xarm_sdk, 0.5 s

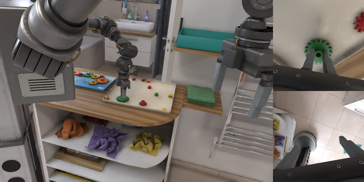R 476 -436 414, 0 0 -100, 0 -100 0, 110. L 405 306 28, 0 0 -100, 9 -100 0, 22. Base. Camera 140 -755 619, 28 85 -45, 96 -28 6
right.set_servo_cartesian([476.2, -436.3, 413.8, -180.0, 0.0, 0.0])
right.set_gripper_position(850)
left.set_servo_cartesian([405.2, 306.5, 28.4, 179.9, -0.1, 5.1])
left.set_gripper_position(172)
base.move(0.0, 0.0, 0.0)

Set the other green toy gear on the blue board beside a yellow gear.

right.set_servo_cartesian([476.2, -436.1, 413.9, -180.0, 0.0, 0.0])
left.set_servo_cartesian([390.0, 324.5, 66.5, 179.8, -0.1, 5.1])
left.set_gripper_position(97)
